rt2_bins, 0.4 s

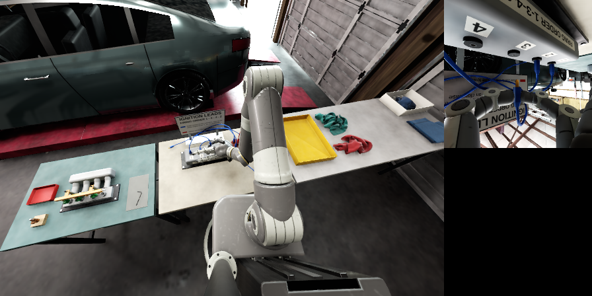R 538 219 871, 59 69 -42, -74 67 6, 7, tips 0 -18 157, 30 126 156, 0 12 159, -30 126 156. Base. Camera 10 154 1653, 54 -2 -84, -3 -100 0

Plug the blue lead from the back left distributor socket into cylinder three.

0 134 129 129 126 119 132 255 128 128 128 128 128 128 128 128 128 128 128 128 128 128 128
